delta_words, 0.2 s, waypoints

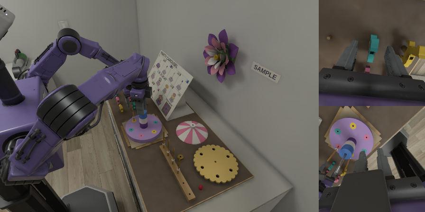R -79 502 601, 0 100 0, -24 0 -97, 24. L -171 703 903, 0 100 0, -92 0 -38, 57. Camera 755, 0 63 78, 100 1 0

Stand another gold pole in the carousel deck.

R right 46 down 10 near 60 tipnear 1 ccw 2 L right 0 tipaway 0
